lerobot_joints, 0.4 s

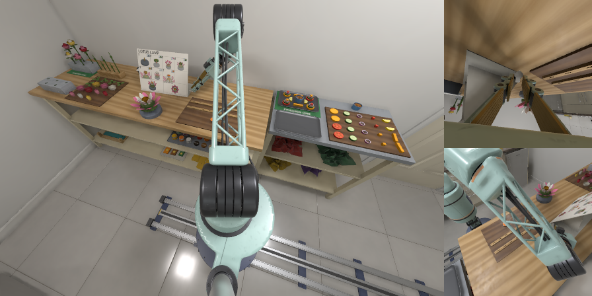R joints 73 69 61 48 76 49, 544 -818 63, 62 44 -65, -58 82 0, 25. Torso joints 166. Base. Camera 2 141 745, 18 -55 -81, -95 -31 0
{"j1.pos": 72.6, "j2.pos": 68.8, "j3.pos": 60.9, "j4.pos": 48.4, "j5.pos": 76.5, "j6.pos": 48.6, "grip.pos": 14, "t1.pos": 165.5, "forward.pos": 0.0, "left.pos": 0.0, "turn_left.pos": 0.0}

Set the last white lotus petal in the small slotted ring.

{"j1.pos": 70.4, "j2.pos": 57.9, "j3.pos": 79.3, "j4.pos": 48.4, "j5.pos": 57.7, "j6.pos": 42.9, "grip.pos": 0, "t1.pos": 165.6, "forward.pos": 0.1, "left.pos": -0.1, "turn_left.pos": 0.0}
